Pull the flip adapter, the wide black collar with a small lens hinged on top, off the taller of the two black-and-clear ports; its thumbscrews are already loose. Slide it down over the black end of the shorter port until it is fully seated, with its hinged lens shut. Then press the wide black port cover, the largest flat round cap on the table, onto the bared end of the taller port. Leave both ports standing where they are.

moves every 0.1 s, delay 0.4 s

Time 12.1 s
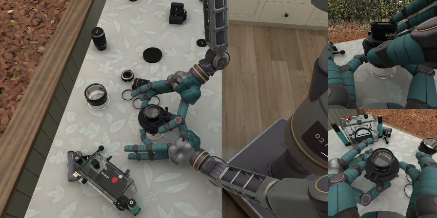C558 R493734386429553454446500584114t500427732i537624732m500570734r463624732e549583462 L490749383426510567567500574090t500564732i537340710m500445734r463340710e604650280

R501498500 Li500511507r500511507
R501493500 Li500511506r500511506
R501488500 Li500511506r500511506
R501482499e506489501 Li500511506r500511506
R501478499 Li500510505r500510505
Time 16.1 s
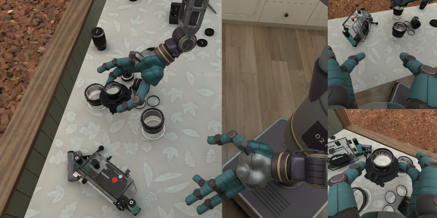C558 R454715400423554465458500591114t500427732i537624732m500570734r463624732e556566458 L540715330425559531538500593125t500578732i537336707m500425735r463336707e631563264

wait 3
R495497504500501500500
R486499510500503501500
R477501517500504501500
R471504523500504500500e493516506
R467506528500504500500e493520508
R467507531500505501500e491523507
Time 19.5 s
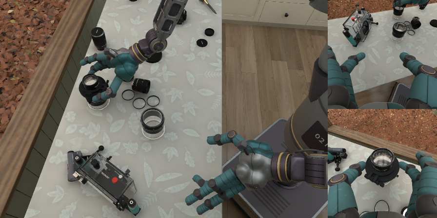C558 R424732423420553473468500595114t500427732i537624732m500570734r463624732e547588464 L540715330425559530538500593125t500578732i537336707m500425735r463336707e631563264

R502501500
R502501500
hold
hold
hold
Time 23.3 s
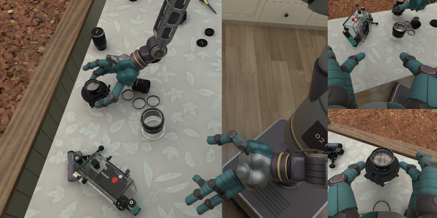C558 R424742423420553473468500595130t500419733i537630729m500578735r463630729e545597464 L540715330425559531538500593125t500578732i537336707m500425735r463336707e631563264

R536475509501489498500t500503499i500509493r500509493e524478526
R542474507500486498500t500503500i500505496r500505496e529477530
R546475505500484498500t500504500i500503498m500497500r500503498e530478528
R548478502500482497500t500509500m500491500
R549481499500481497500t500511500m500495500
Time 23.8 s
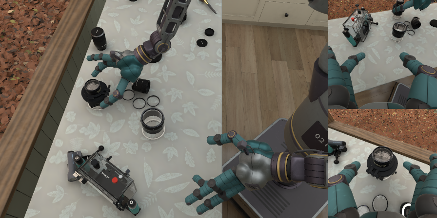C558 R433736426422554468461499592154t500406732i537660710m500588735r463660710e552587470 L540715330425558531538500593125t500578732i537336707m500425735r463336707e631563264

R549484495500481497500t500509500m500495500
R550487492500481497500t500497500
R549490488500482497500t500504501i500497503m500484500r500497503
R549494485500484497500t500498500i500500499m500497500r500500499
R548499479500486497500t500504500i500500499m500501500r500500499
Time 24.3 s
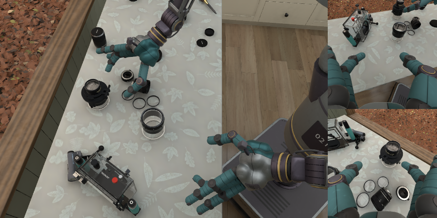C558 R454726428434558452440498580139t500414732i537664706m500582735r463664706e563576478 L540715330425558531538500593125t500578732i537336707m500425735r463336707e631563263

R545503476500489497500t500503499i500503497r500503497
R542508470i500506494r500506494
R536513467i500506494r500506494
R528516465i500506494r500506494
R518517468
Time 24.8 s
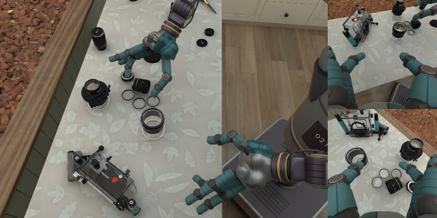C558 R482723420452562437420499560131t500417732i537658712m500576735r463658712e569566477 L540715330425558531538500593125t500578732i537336707m500425735r463336707e631563264

R509513474i500506494r500506494
R505509483i500506494r500506494
R503503492
Ri500506494r500506494
hold
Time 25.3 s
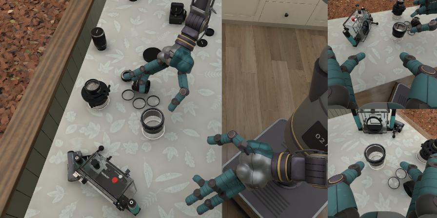C558 R496731404455562436418500558129t500420732i537659712m500577735r463659712e566572479 L540715330425559531538500593125t500578732i537336707m500425735r463336707e631563264

hold
R501498500i500507494r500507494
Ri500507494r500507494
R501499500
R500499500i500503497
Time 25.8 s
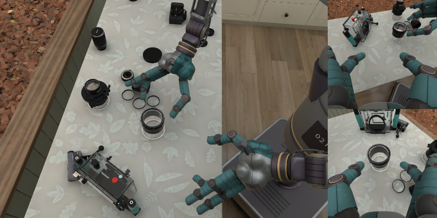C558 R497733401456562435418501557129t500420732i537657713m500577735r463657713e565573479 L540715330425558530538500593125t500578732i537336707m500425735r463336707e631563264

Rr500501499
hold
Ri500503497
Rt500501500i500503497m500499500
R502500496t500505500m500495500
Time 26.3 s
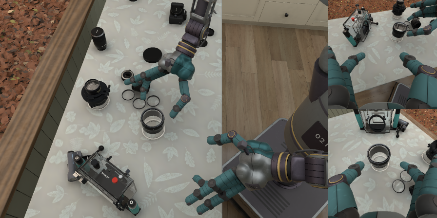C558 R497733401456562435418501557129t500420732i537663708m500577735r463664707e565573479 L540715330425559531538500593125t500578732i537336707m500425735r463336707e631563264

R501504491500500501500
R500509485m500495500e492516502
R498512482m500495500e490520501
R496512481t500502500
R495512483501500501500t500502500m500497500
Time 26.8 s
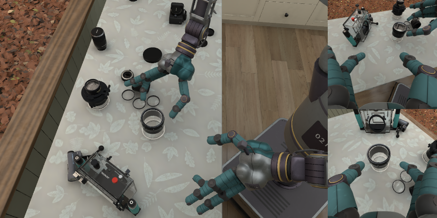C558 R497734399456562435418501557122t500423732i537660711m500574735r463662708e564575479 L540715330425558530538500593125t500578732i537336707m500425735r463336707e631563264

R494510485t500504500
R494508488i500504497m500494500r500501499
R495506490500501500500t500501500i500504496m500499500r500502498
R496504492t500505500i500504496m500495500
R498502495t500505500m500495500
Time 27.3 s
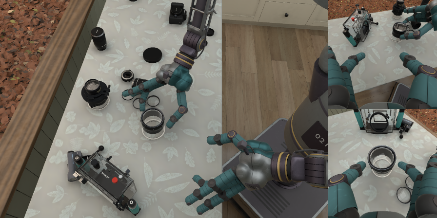C558 R494741391455561435417500556115t500425732i537660711m500569735r463662708e560582478 L540715330425559530538500593125t500578732i537336707m500425735r463336707e631563264

Rt500505500
R501498500t500505500m500495500
Rt500505500m500495500
Rt500505500m500495500
Rt500505500m500495500
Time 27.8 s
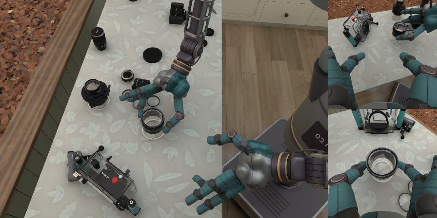C558 R492744386455561435418500557103t500431732i537664706m500562735r463661709e556587476 L540715330425559530538500593125t500578732i537336707m500425735r463336707e631563264

Rt500500501m500500499
Rt500511499i500495504m500483497r500500499
Rt500523496i500490508m500465492r500496503
Rt500532493i500490508m500453487r500492507
Ri500490508r500492506
Rt500532494i500490507m500452487r500493505
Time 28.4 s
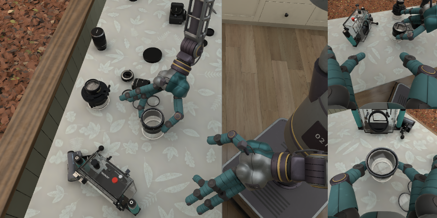C558 R492744386455561435418500557093t500436732i537663707m500558734r463660710e556587476 L540715330425559531538500593125t500578732i537336707m500425735r463336707e631563264

Rt500531494i500489507r500493505
Ri500489507r500491506
Ri500489507
Ri500489506
Ri500489506r500496502
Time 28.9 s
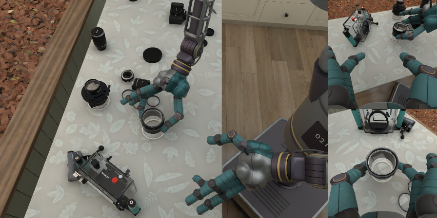C558 R492744386455561435418500557089t500439731i537646720m500557734r463646721e556587476 L540715330425559531538500593125t500578732i537336707m500425735r463336707e631563264

Ri500489506
R502495500i500491504r500496502
R502487500r500495502
R501477500
R498468504r500495502e510476499
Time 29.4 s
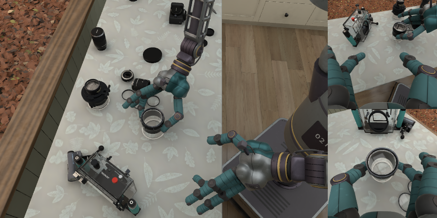C558 R492744386455561435418500557089t500439731i537631729m500557734r463638727e556587476 L540715330425559531538500593125t500578732i537336707m500425735r463336707e631563264

R494463509r500494503e513473500
R489458516500501500500e516469498
R484455522r500495502e517467495
R481454525499501501500e517468494
R479455527499502501500e516471494
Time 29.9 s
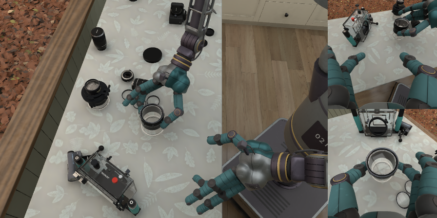C558 R491735388454562436418500558089t500439731i537624732m500557734r463631730e558580475 L540715330425558531538500593125t500578732i537336707m500425735r463336707e631563264

R478457528499503501500
R477457530500503501500
R477459530500503501500
R476460531500503501500
R476462532499503501500
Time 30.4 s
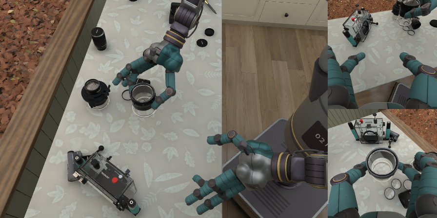C558 R481714400452562437420500560089t500439731i537624732m500557734r463625732e568561473 L540715330425558531538500593125t500578732i537336707m500425735r463336707e631563264

R475463534499504501500
R474466535500504501500
R472469536500504501500
R471474538500504501500
R470480540500504502500
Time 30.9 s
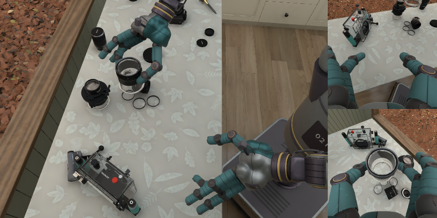C558 R468694417449562440424500565089t500439731i537624732m500556734r463625732e575549468 L540715330425558531538500593125t500578732i537336707m500425735r463336707e631563264

R469488541500504502500
R469499540500505502500
R471513538501505502500
R475525534501505502500
R480536528500505502500
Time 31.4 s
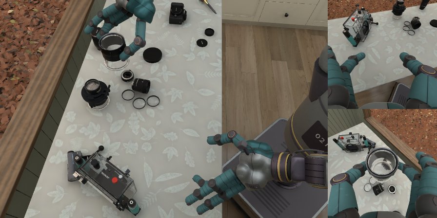C558 R450682439446562443428501569089t500439731i537624732m500556734r463625732e574549467 L540715330425558530538500593125t500578732i537336707m500425735r463336707e631563264

R485543522500505502500
R489548517501505502500
R492549512501505502500
R495550508
R497551506501504502500
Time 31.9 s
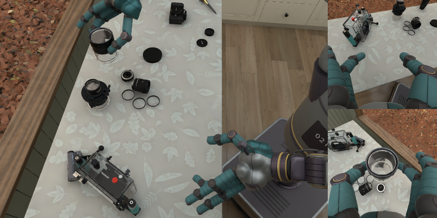C558 R437698455443562446432502573089t500439732i537624732m500556734r463625732e564568473 L540715330425559530538500593125t500578732i537336707m500425735r463336707e631563264

R499551505
R501549503
R502541501
R501532500
R502523499
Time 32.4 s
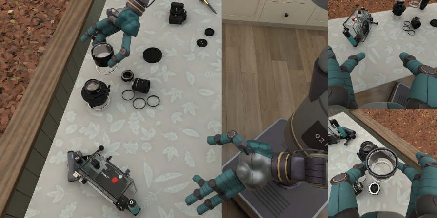C558 R433725460441561448434500575089t500439732i537624732m500556734r463625732e557590479 L540715330425559530538500593125t500578732i537336707m500425735r463336707e631563264

R502517499
R502510499501501500500
R502505500
hold
hold
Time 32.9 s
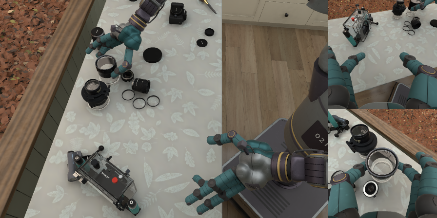C558 R433743460440561448435500576089t500439732i537624732m500556734r463625732e555604481 L540715330425559530538500593125t500578732i537336707m500425735r463336707e631563264

hold
Rt500529494m500457489
R502498501t500513498m500480497
Rt500499500m500500501
Rt500499500m500501500
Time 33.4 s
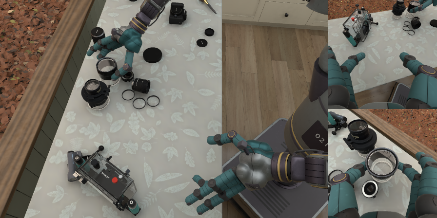C558 R433745460440561449435499576089t500439732i537624732m500556734r463625732e554606481 L540715330425558531538500593125t500578732i537336707m500425735r463336707e631563264

Rt500499500m500501500
Rt500499500m500501500
Rt500497500i500503499m500504500r500503499
R502497501t500490500i500519490m500513500r500520489
R507495504500503498500t500482500i500522488m500517500r500526485
R513494509500506496500t500483500i500527484m500515500r500525484
R520491514500510493500t500492500i500522485m500508500r500519487
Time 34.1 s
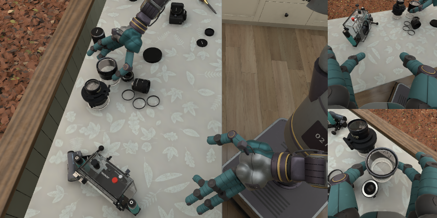C558 R433745460440562449435499576095t500435732i537624732m500559735r463625732e554606481 L540715330425559531538500593125t500578732i537336707m500425735r463336707e631563264

R524490517500512491500i500515489r500513490
R524490517500513490500i500509493r500508493
R523491516500514489500r500503497
R522492515500514489500t500501500i500502498r500506494
R521492514500514488500r500506494
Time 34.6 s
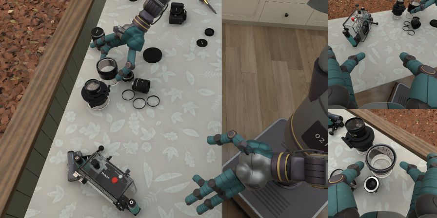C558 R439743465439566457445504583131t500417732i537657712m500577735r463658712e558595483 L540715330425558531538500593125t500578732i537336707m500425735r463336707e631563263

R520493514501514488500i500503497r500506494
R519494513501514488500r500504496
R519495512501514489500r500504496
R519495512501514489500r500504496
R520495513501515488500r500504496
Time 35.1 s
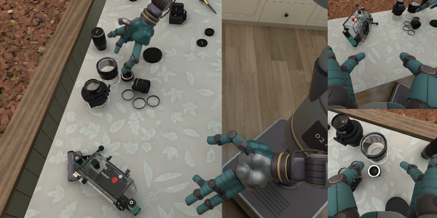C558 R449741474442576471468511594130t500419732i537661709m500577735r463659711e560582479 L540715330425558531538500593125t500578732i537336707m500425735r463336707e631563263

R519495512501515488500r500504496
R518497512501514488500r500504496
R519498513501514488500r500504496
R520499513501515488500r500504497
R520499513502515488500r500505496
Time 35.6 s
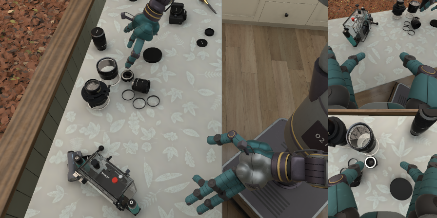C558 R460739483453588488502515599130t500419732i537661710m500577735r463656714e557569464 L540715330425558530538500593125t500578732i537336707m500425735r463336707e631563264

R520500513502514487500
R520502514502514487500r500506494
R522505515502515488500r500506494
R523508515502515488500r500506494
R523513514502513488500r500507494
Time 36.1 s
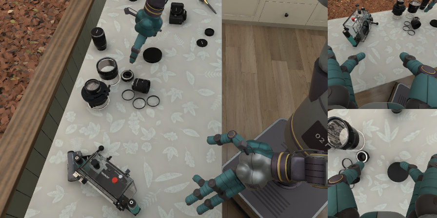C558 R471739490469595498532512594130t500419732i537661710m500577735r463657713e548568445 L540715330425558530538500593125t500578732i537336707m500425735r463336707e631563264

R520517512502511490500r500510491
R515519508502507493500r500506494
R509517504r500504496
R505510501501500499500r500504496
hold
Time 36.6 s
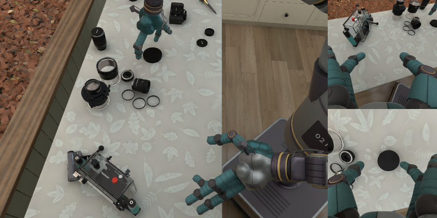C558 R482743498488599504555504583130t500419732i537661710m500577735r463657713e541576434 L540715330425558530538500593125t500578732i537336707m500425735r463336707e631563264

hold
Rr500506494
Rt500503500i500503497m500498500r500504497
R501501500t500505500m500495500
R501503501
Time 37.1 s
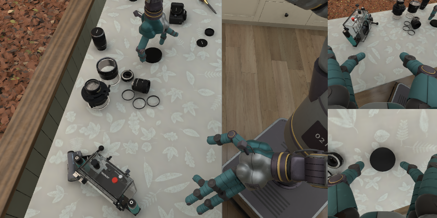C558 R486751501494600506561499579130t500419732i537661710m500577735r463660710e537584432 L540715330425559530538500593125t500578732i537336707m500425735r463336707e631563264

R501504501m500495500
R501503502501500501500t500502500
R501503502t500502500
R501503502t500503500
R501503501t500499500
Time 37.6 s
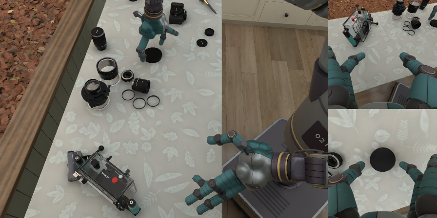C558 R486752501494600506561498579122t500423732i537660710m500573735r463664707e537585433 L540715330425559531538500593125t500578732i537336707m500425735r463336707e631563264

R502504501t500503500i500503497m500493500r500498502
R502504501t500502500i500504496m500499500r500500499
R501503501t500505500i500503497m500494500r500498502
R501502500t500501500i500506494m500503500r500501499
R501503499i500506494r500501499
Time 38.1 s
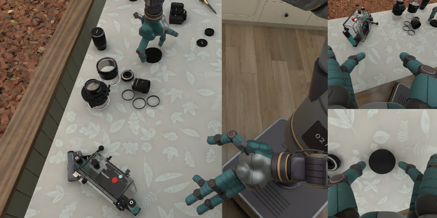C558 R486755502494600507561498579118t500425732i537660711m500571735r463664707e536587433 L540715330425559531538500593125t500578732i537336707m500425735r463336707e631563264

R501503499i500504496
R501503499r500504496
R501503500i500504496
R501498500i500504496
Ri500504496
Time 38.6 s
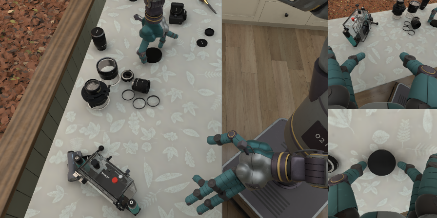C558 R486758502494600507561498579113t500427732i537658712m500569735r463661710e536589434 L540715330425559531538500593125t500578732i537336707m500425735r463336707e631563264

Ri500509492
hold
Ri500509492
Ri500506494
Rt500501500i500504496m500499500r500503497
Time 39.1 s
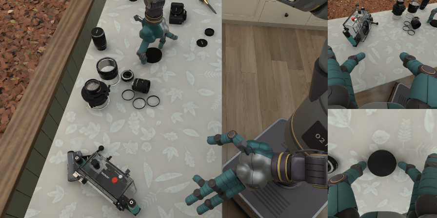C558 R486759502494600507561498579115t500427732i537655715m500570735r463661709e536590434 L540715330425559531538500593125t500578732i537336707m500425735r463336707e631563264

Rt500505500m500495500
hold
R502499500t500505500m500495500
Rt500505500m500495500
Rt500505500m500495500
Rt500505500m500495500
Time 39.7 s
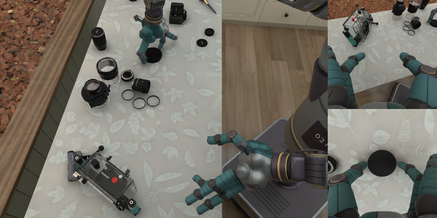C558 R486759502494600507561498579109t500430732i537659711m500567735r463660711e536590434 L540715330425559531538500593125t500578732i537336707m500425735r463336707e631563264

R501500500t500503500
Rt500508500i500500499m500487499r500499500
Rt500513499i500495504m500479497r500494505
Rt500514499i500492507m500479497r500491507
R501499500t500516498i500493505m500478497r500493506
R501496500i500494504r500494504
R502493500i500494504r500496502
R502489500i500492505r500494503
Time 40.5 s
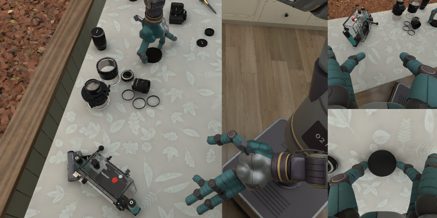C558 R486759502494600507561499579101t500433732i537654716m500562734r463654716e536590435 L540715330425558531538500593125t500578732i537336707m500425735r463336707e631563264

R501486500i500492505r500492505
R501485500r500490505
R501489500i500495503r500491505
hold
R501498500r500494503
